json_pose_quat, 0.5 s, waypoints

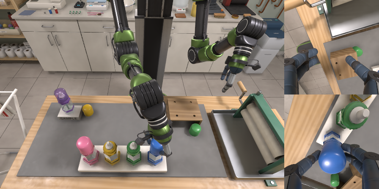R 739 -19 163, 0 0 -100, -82 -58 -1, 42, tips 0 -30 145, 12 28 146, -12 30 146. L 473 301 233, 0 -1 -100, 93 -37 1, 60, tips 0 40 146, 12 -38 146, -12 -38 147. Base. Camera 988 -83 734, -66 1 -75, 0 100 2
{"right": {"position": [0.739, -0.019, 0.163], "rotation": [0.003, -0.888, 0.459, -0.001], "gripper": 0.042, "thumb": [0.000, -0.030, 0.145], "index": [0.012, 0.028, 0.146], "middle": [-0.012, 0.030, 0.146]}, "left": {"position": [0.473, 0.301, 0.233], "rotation": [0.005, 0.827, 0.563, -0.001], "gripper": 0.060, "thumb": [0.000, 0.040, 0.146], "index": [0.012, -0.038, 0.146], "middle": [-0.012, -0.038, 0.147]}, "base": [0.000, 0.000, 0.000]}

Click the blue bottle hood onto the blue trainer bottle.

{"right": {"position": [0.740, -0.019, 0.162], "rotation": [0.001, -0.888, 0.459, 0.001], "gripper": 0.027, "thumb": [0.000, -0.020, 0.143], "index": [0.012, 0.021, 0.144], "middle": [-0.012, 0.020, 0.145]}, "left": {"position": [0.475, 0.301, 0.232], "rotation": [0.004, 0.827, 0.563, -0.001], "thumb": [0.000, 0.039, 0.146]}}
